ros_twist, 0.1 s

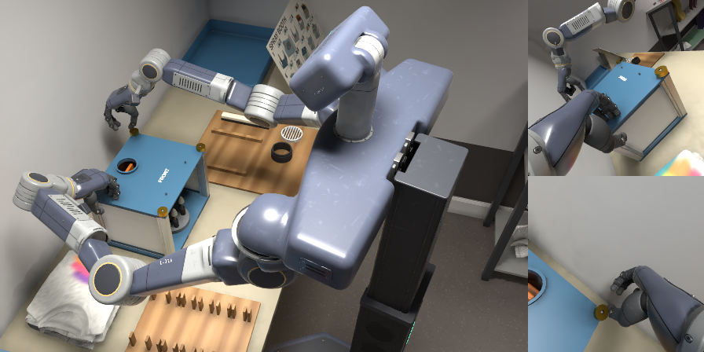R 739 -141 1015, 0 0 -100, 94 33 0, 26, tips 14 31 123, 24 72 125, 6 72 126, -10 40 66, -21 39 60. L 601 104 1006, -1 -22 -97, 7 97 -22, 34, tips 15 -22 124, 21 -71 125, 4 -72 125, -12 -72 121, -27 -73 109. Base. Camera -188 720 2055, 34 -61 -72, -87 -48 0

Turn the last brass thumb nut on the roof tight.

right_twist: {linear: {x: -0.053, y: 0.011, z: 0.004}, angular: {x: 0.00, y: 0.00, z: 0.00}}
right_gripper: {position: 0.035}
right_thumb: {thumb_x: -0.003, thumb_y: -0.023, thumb_z: -0.005}
right_index: {index_x: 0.000, index_y: 0.000, index_z: 0.000}
right_middle: {middle_x: 0.000, middle_y: 0.000, middle_z: 0.000}
right_ring: {ring_x: 0.000, ring_y: 0.000, ring_z: 0.000}
right_little: {little_x: 0.000, little_y: 0.000, little_z: 0.000}
left_twist: {linear: {x: -0.001, y: -0.004, z: 0.001}, angular: {x: 0.00, y: 0.00, z: 0.00}}
left_gripper: {position: 0.034}
left_thumb: {thumb_x: 0.000, thumb_y: 0.000, thumb_z: 0.000}
left_index: {index_x: 0.000, index_y: 0.000, index_z: 0.000}
left_middle: {middle_x: 0.000, middle_y: 0.000, middle_z: 0.000}
left_ring: {ring_x: 0.000, ring_y: 0.000, ring_z: 0.000}
left_little: {little_x: 0.000, little_y: 0.000, little_z: 0.000}
cmd_vel: {linear: {x: 0.000, y: 0.000}, angular: {z: 0.00}}
